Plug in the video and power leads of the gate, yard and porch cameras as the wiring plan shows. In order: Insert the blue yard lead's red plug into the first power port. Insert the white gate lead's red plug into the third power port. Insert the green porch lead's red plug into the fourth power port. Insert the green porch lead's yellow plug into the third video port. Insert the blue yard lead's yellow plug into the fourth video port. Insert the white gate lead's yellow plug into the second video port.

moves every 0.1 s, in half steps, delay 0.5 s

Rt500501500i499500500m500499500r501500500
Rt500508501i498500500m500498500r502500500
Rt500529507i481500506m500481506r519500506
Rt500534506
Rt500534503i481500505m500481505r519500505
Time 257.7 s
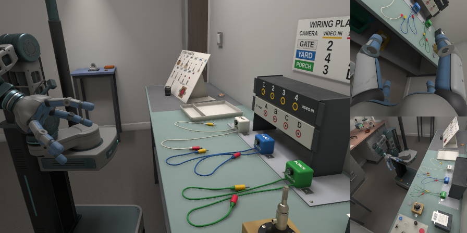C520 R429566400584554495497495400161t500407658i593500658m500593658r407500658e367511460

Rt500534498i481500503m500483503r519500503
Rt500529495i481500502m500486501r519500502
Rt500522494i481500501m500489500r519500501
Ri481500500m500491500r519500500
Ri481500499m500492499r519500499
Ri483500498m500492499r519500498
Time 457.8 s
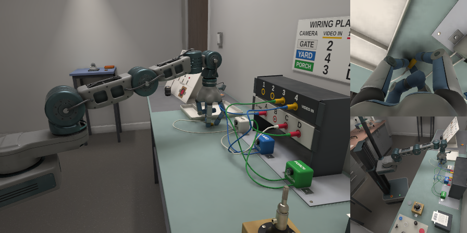C520 R533594488497600500496500400010t500488657i536500657m500516661r524500598e470542459

R497500495498502477500t500510496e439484532
R496502497498500469500t500510495
R492504501496500465500t500507495
R492504501496500465500t500504497
R494506499498500465500t500501497
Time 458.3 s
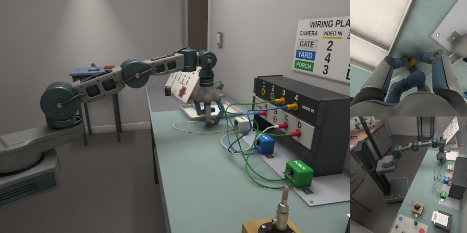C520 R533594489506600500496501400009t500487659i535500657m500515660r524500598e462536466

R494506499498500465500e422496504
R496506499498500465500t500501498
R496506501498500465500t500502499
R496506501498502465500t500503500
R496506501498502465500t500505500
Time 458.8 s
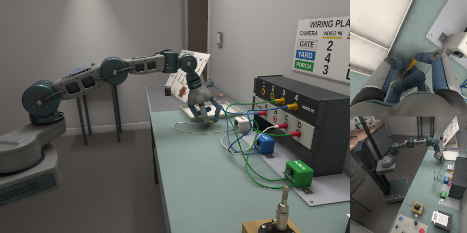C520 R532594488536593499496500400009t500489657i534500657m500516661r524500598e439534473

R496506499498500465500t500505500
R496506499498500465500t500505500
R498506500499500473500t500506499
R500502502t500506497
Rt500504497e494508499
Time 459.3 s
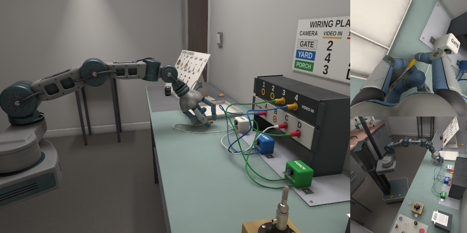C520 R532594488561579497495500400009t500487657i534500657m500515661r524500598e424535473

Rt500498498
Rt500496499
Rt500496499
Rt500503499
R500500500t500506499
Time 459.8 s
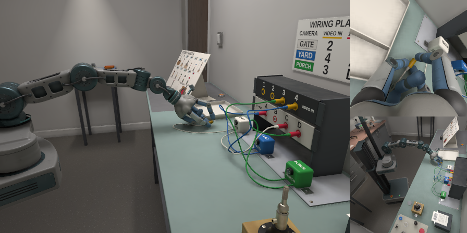C520 R531595488576564496495499400009t500489659i534500657m500517662r524500598e414539471

Rt500505500i497500501m500496499
Rt500505500
Rt500507499i497500501
Rt500508497i496500501
Rt500508495
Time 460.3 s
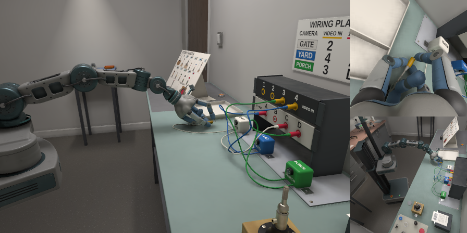C520 R531595488576564496495499400009t500486658i534500657m500514661r524500598e414540471

Rt500504497i496500501
Rt500501498i495500500
hold
hold
Rt500501499i494500498
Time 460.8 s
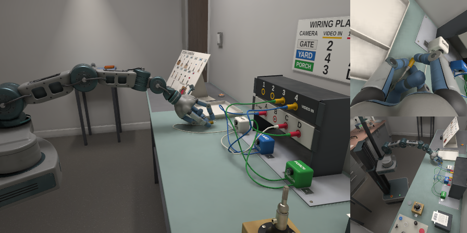C520 R531595488576564496495499400008t500489659i530500659m500516662r524500598e414540472

Rt500502499m500494498
Rt500503498i494500498
Rt500505498i494500499
Rt500506498
R500494500t500507498i495500499
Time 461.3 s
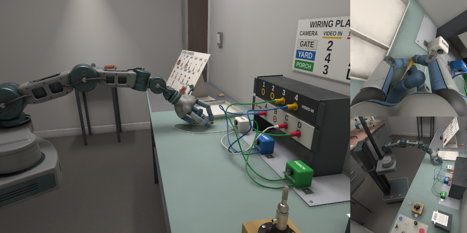C520 R531595488576564496495499400009t500487658i525500659m500515662r524500598e414540471

R500486500
R501468492
R503458486
R502468488
hold
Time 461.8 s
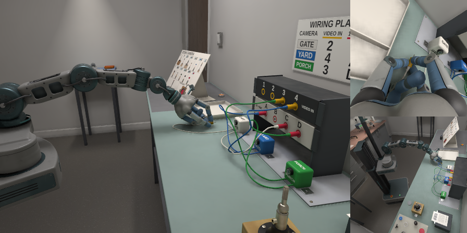C520 R531594488576565496495499400008t500488658i520500658m500516662r524500598e414539472

hold
R500498500
hold
hold
hold
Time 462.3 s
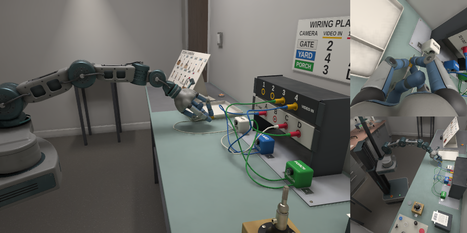C520 R531587486576565496495499400008t500489658i519500658m500516662r524500598e413536470

R501478496
R500452490500498502500
R498428479
R499414471502498502500e495462481
R503408462502498502500e500464478
R505410452500498502500e504464476
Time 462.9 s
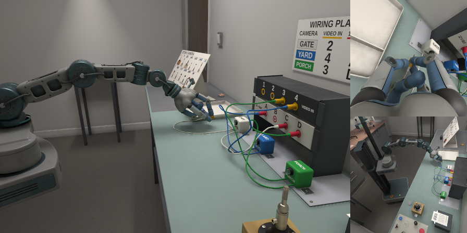C520 R531587486576565496495499400008t500489658i519500658m500516662r524500598e413535470

R509418443499496504500
R514424435
R522436425502498502500
R529446422502498502500
R536458417500498502500
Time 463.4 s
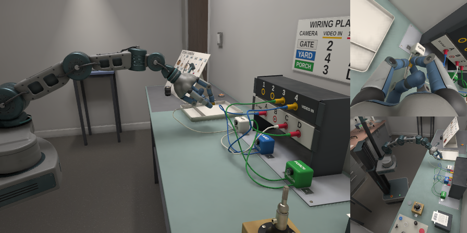C520 R531568480576566498497500400008t500489658i519500658m500516662r524500598e412527466

R544470417500496502500
R554488418501496504500
R565502424e577516457
R576518439502498502500e582524464
R581526456500496500500e583526467
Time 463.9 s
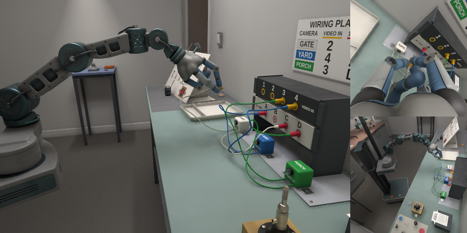C520 R536548460574567499499500400008t500489658i519500658m500516662r524500598e419518456

R576528473500496500500e578524474
R567522488e570520482
R549514499502498500500e551514487
R532506504e530508493
R514504503500500500500
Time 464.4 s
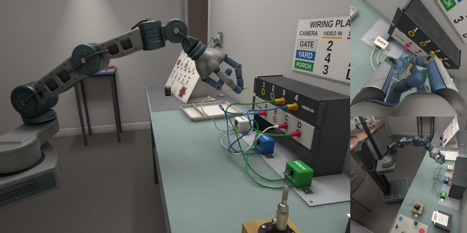C520 R550547442572569501501500400008t500489658i519500658m500516662r524500598e434521447

hold
hold
R506502501501500496500
R512504502499500494500
R512504502
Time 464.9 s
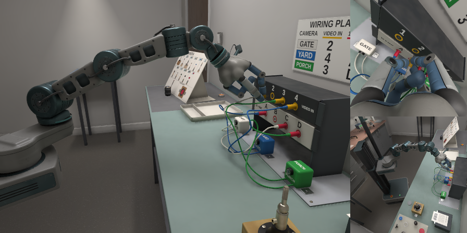C520 R566553438571570503503500400008t500489658i519500658m500516662r524500598e450525442

R510500502500500498500
hold
hold
hold
hold
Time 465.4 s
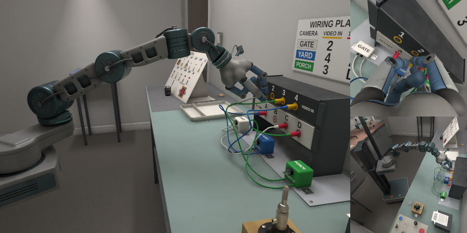C520 R568553439573569502503500400008t500489658i519500658m500516662r524500598e451527443

hold
hold
hold
R502500500
R506500501
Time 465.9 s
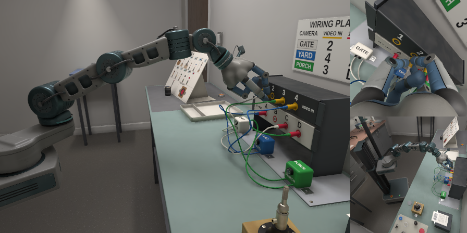C520 R569553439573568502503500400008t500489658i519500658m500516662r524500598e452527442

R508500501
R508502501
R510502502
R510502502t500499499i501500499
R508502501t500498499i503500499
Rt500497499i504500500
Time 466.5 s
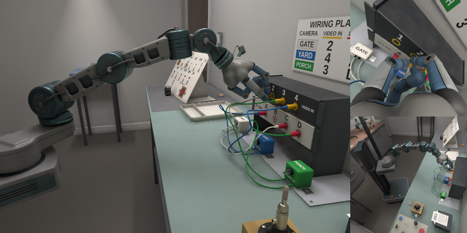C520 R570553439573568502503500400008t500489658i519500658m500516663r524500598e453527442

Ri505500501m500494498
Rt500501499i501500501
Rt500504500i499500501
hold
hold
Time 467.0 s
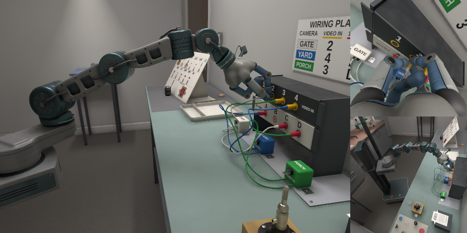C520 R571553439573568502503500400009t500487657i521500657m500515662r524500598e454527442

R504500501t500502499i498500499
R506500501t500503499
R506500501
Rt500504498i499500500
Rt500505498
hold
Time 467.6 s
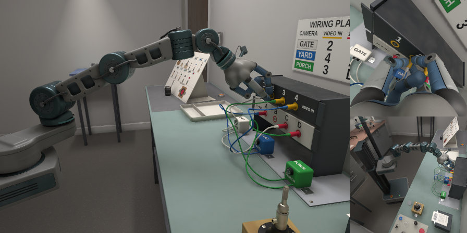C520 R571553439573568502503500400009t500487658i521500658m500515662r524500598e454527442

Rt500495499m500504500
hold
Rm500504500
Rt500494500m500504500
Rt500495501i500500501m500504500
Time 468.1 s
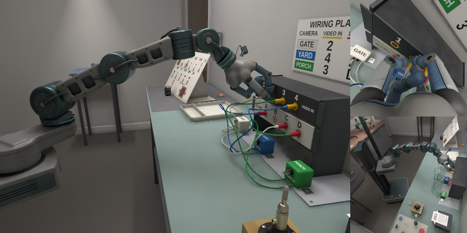C520 R572553439573568502503500400008t500488658i520500657m500515662r524500598e455527442

Rt500497501m500504500
Ri501500501m500504500
Ri501500500m500504500
Ri502500499m500504500
Ri503500499
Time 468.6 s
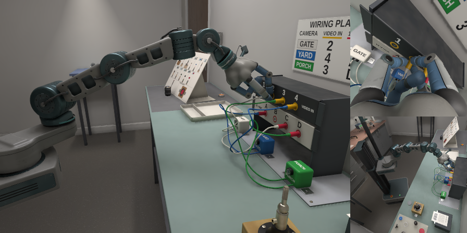C520 R572553439573568502503500400018t500483657i520500657m500520662r524500598e455527442

Rm500501499
Ri501500500
Ri499500500m500499499
R498500500500500498500i498500500m500495497
R489500496500492490500m500495497
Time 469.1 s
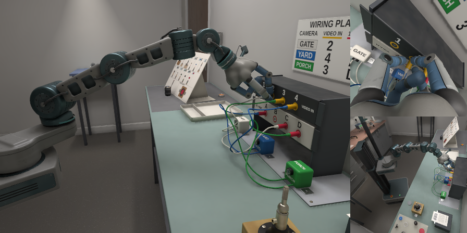C520 R572553439573568502503500400028t500479658i520500657m500526662r524500598e455527442

R477502492501482484500m500495497
R477504490503482484500i498500500m500497498
R485508493502486488500
R494508499501492494500i500500501
hold
Ri499500500
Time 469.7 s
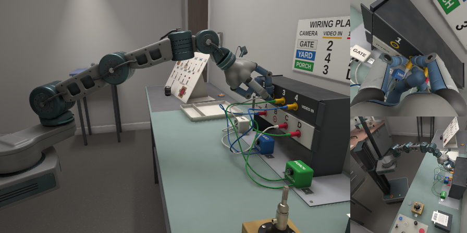C520 R571553439576565505507500400024t500479658i521500657m500522659r524500598e450528441

R500502500500500500500i498500499
hold
Ri498500498
Rt500511500i501500499m500493500
Ri503500499
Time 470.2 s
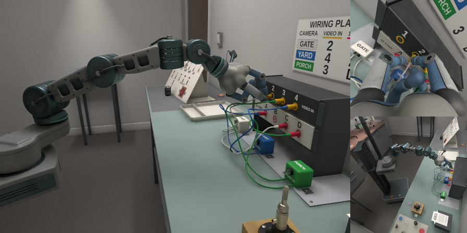C520 R568554438580559513516500401022t500479658i521500658m500520658r524500598e446529438

Ri504500500m500493500
Ri504500501m500494500
Rt500503499i501500501
Rt500503499i499500501m500494499
Rt500504498m500492497
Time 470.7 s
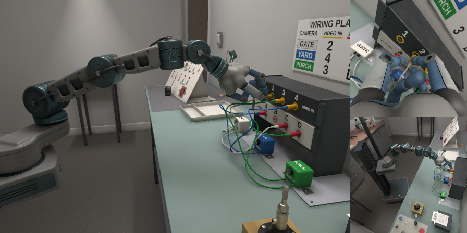C520 R568554438580559513516500401019t500482658i521500657m500519658r524500598e446529438

Rt500505497m500490496
Rm500489495
Rt500506497m500488494
Rt500507496m500487493
hold
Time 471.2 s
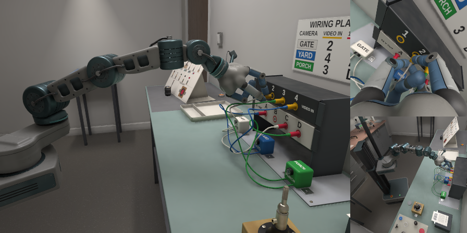C520 R568554438580559513516500401003t500490658i524500658m500512659r524500598e446529438

hold
R504496501499500504500
R508492501499500506500
R514492503
R518496503500500502500
R523500506t500501500m500499499
R525502507t500502501m500499498
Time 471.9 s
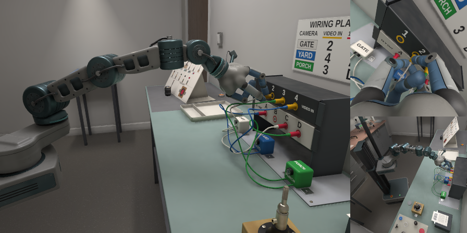C520 R568554438580559513516500401002t500490658i523500658m500510658r524500598e446529438

R519502506m500498497
R520500504t500503500m500497497
Ri499500500m500494497
R518500499m500491497
hold
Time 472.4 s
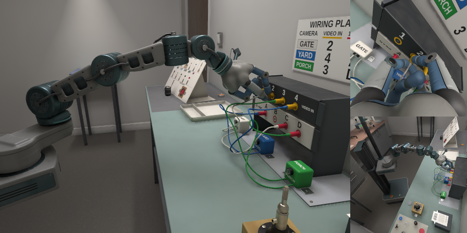C520 R570554438577562512515500401002t500490657i523500658m500510658r524500598e451528438

R518500501
hold
hold
R518502503
R513500505
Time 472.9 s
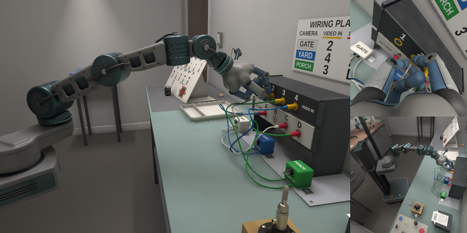C520 R570553438577562512516500401002t500491658i523500658m500512658r524500598e451528438

R509500504e502510502
R504500503
R500500502
R500500502t500500498m500497499
Rm500495498
Rt500501496m500493497
Rt500503497i499500499m500491496
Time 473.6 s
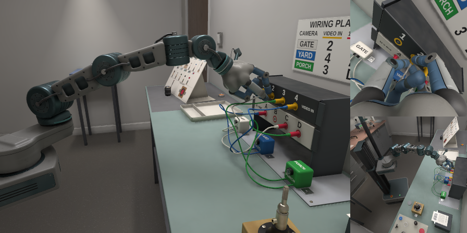C520 R570553438577562512515500401002t500490658i523500658m500512658r524500598e451529438

Rt500492498i508500499m500502498
Rt500490498i507500499m500507500
Rt500489498i509500500m500507500
Rt500494502i503500501m500507500
Rt500499503m500505500
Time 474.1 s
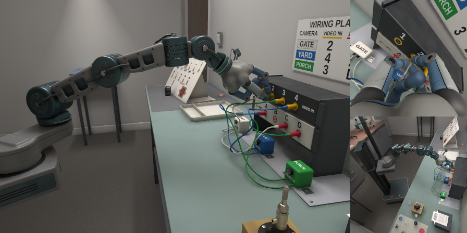C520 R570554438578562512515500401003t500489656i523500658m500511658r524500598e450529438

Rt500502503i499500500m500502500
hold
hold
hold
hold
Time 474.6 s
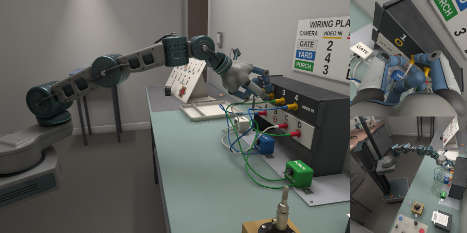C520 R570553439578561512516500401022t500477655i531500658m500519658r524500598e450529438

R490482498500502500500
R477462494500504502500
R459442482500510502500
R449436468501514504500
R444442449501516506500
R448456429499516506500
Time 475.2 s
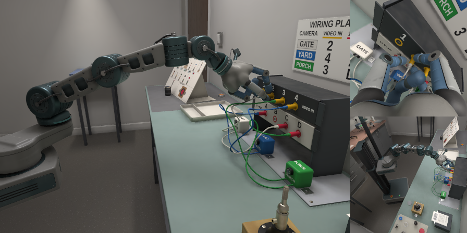C520 R570553439578562512515500401021t500480657i530500658m500520658r524500598e449528438

R458472421499516506500
R468484421499516506500e488492475
R480494431499514504500e496500479
R489498447499512504500e498502487
R495500473
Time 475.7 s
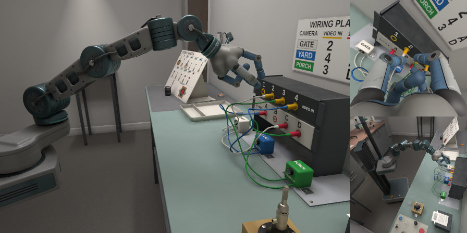C520 R559540432577563505506501400021t500480657i530500658m500520658r524500598e442520438

R498502489
R500500500
hold
hold
hold
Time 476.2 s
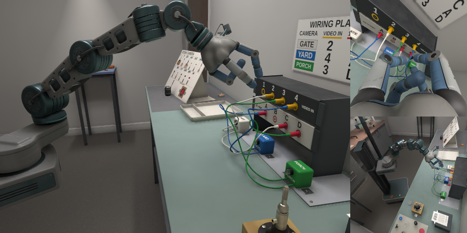C520 R551536413575566495493500400021t500480657i530500658m500520658r524500598e438517433

hold
hold
hold
hold
hold
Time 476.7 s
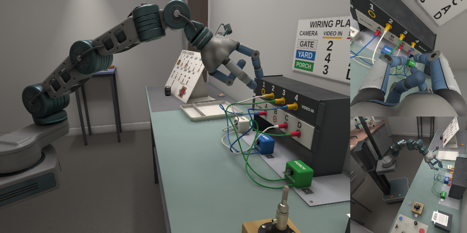C520 R551536412574567494492500400021t500480657i530500658m500520658r524500598e438517433

hold
hold
hold
hold
hold
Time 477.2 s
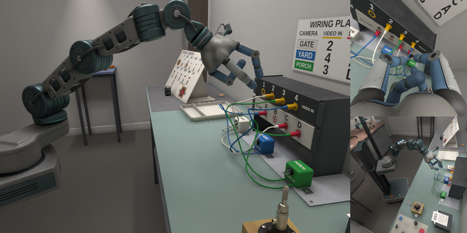C520 R551536412574567494492500400021t500480657i530500658m500520658r524500598e438517433

done
